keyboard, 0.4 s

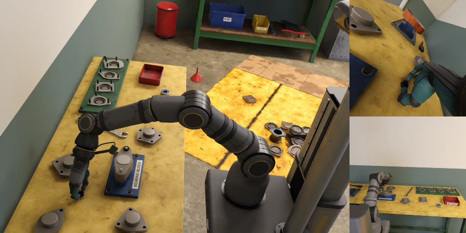R -198 833 719, -1 100 -3, -30 -3 -95, 11, tips 14 22 91, 16 53 92, 6 38 52. Base. Camera 836, 6 58 81, 99 -11 0

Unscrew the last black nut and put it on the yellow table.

> d9 r65 w11 i1 e22 z5 thumb 0 -2 0 index -1 4 0 middle 0 -1 8
